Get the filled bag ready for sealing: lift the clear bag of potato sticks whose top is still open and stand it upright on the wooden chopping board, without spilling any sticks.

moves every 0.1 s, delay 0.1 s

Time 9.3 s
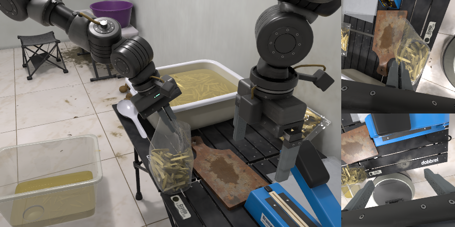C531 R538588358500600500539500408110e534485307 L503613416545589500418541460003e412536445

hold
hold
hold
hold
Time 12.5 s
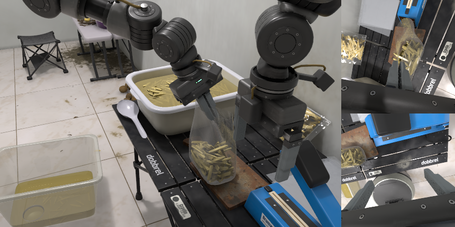C531 R538588358500600500539500408110e534485307 L528602414545589502419542458003e431532438

L521503497
L519503498
L514502499
L508501499
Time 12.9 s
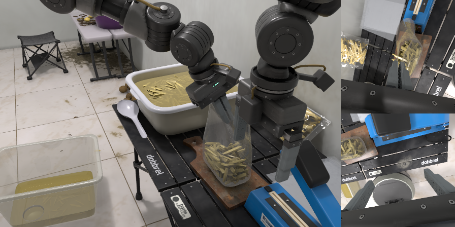C531 R538588358500600500539500408110e534485307 L536604413545589502420541457003e441528434

L503500499
L501499500
hold
hold
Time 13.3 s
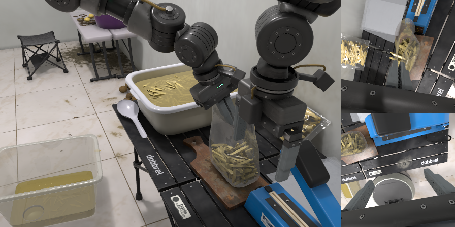C531 R538588358500600500539500408110e534485307 L538604413545589502420542457003e444527432

hold
hold
hold
L500502500
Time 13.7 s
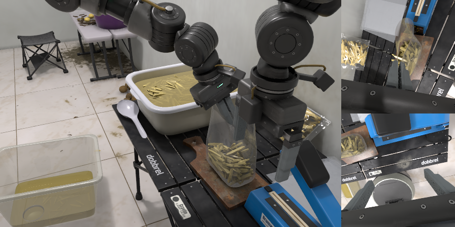C531 R538588358500600500539500408110e534485307 L538604413545589502420542457003e444527432

L500506500
L500510499
L500513499
L500511500500499500500
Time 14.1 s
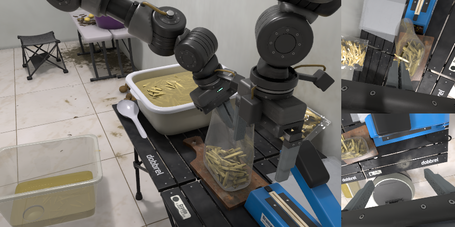C531 R538588358500600500539500408110e534485307 L538607412545589502420542457003e445527431

L499508500
L499505500
hold
hold
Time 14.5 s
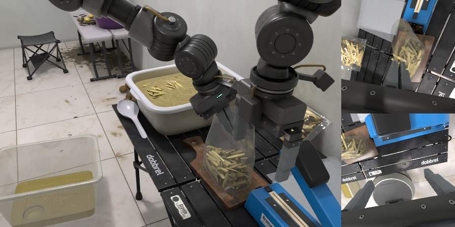C531 R538588358500600500539500408110e534485307 L538610413545589503420542457003e447526429

hold
L499500500500500500540
L499500500500500500540
L500500500500500500540
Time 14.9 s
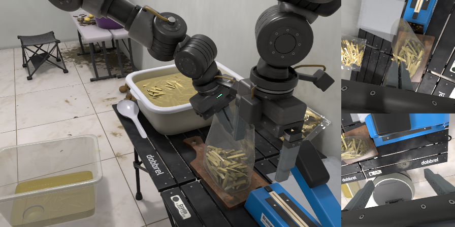C531 R538588358500600500539500408110e534485307 L538610413545589503420542457005e447526429

L500500500500500500540
L500500500500500500540
L500500500500500500534
hold
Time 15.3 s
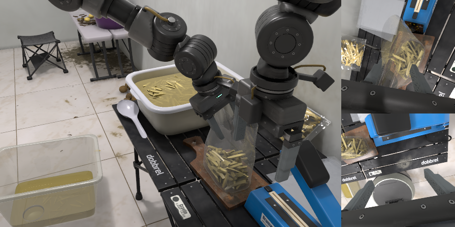C531 R538588358500600500539500408110e534485307 L538610413545589503420542457062e447526429

hold
L500500500500500500535
L499496500
L498489500
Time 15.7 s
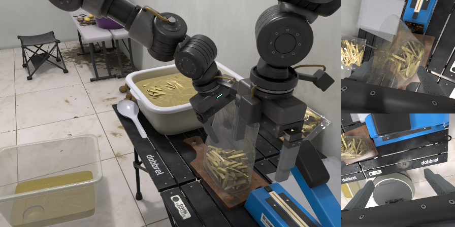C531 R538588358500600500539500408110e534485307 L538610413545589503420542457096e447526429

L497479499
L496467499
L491460498
L484459496
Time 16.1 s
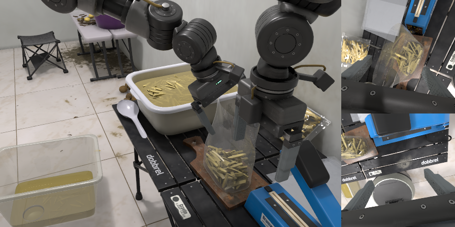C531 R538588358500600500539500408110e534485307 L536599412545589503420542457110e442528433

L476464493
L467471490
L469481490
L477488492
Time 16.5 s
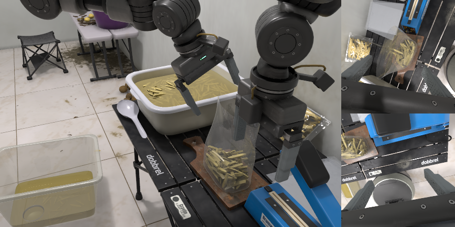C531 R538588358500600500539500408110e534485307 L525585409545589503420542457110e431532437

L488494496
hold
hold
hold
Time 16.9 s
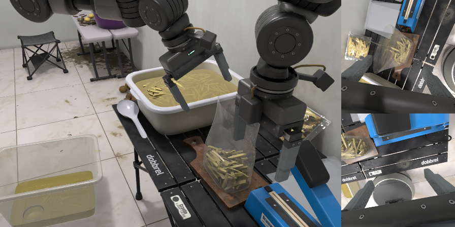C531 R538588358500600500539500408110e534485307 L521583408545589503420542457110e426534437

hold
hold
hold
hold
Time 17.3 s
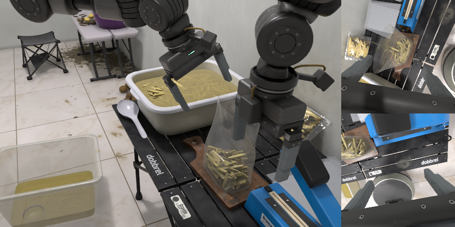C531 R538588358500600500539500408110e534485307 L521583407545589503420542457110e426534437

hold
hold
hold
hold
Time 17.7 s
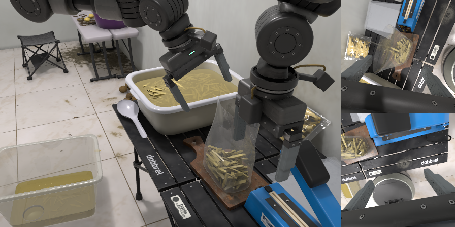C531 R538588358500600500539500408110e534485307 L521583407545589503420542457110e426534437

hold
hold
hold
hold
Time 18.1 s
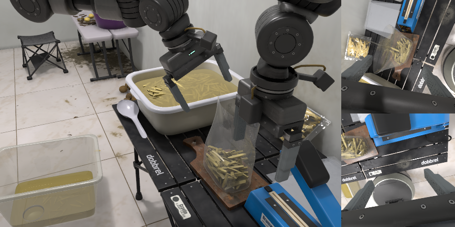C531 R538588358500600500539500408110e534485307 L521583407545589503420542457110e426534437

hold
hold
hold
hold
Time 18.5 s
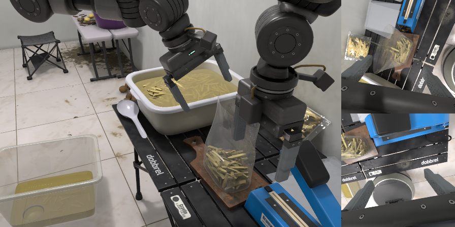C531 R538588358500600500539500408110e534485307 L521583407545589503420542457110e426534437

hold
hold
hold
hold
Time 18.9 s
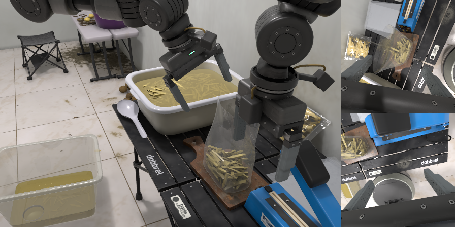C531 R538588358500600500539500408110e534485307 L521583407545589503420542457110e426534437

done
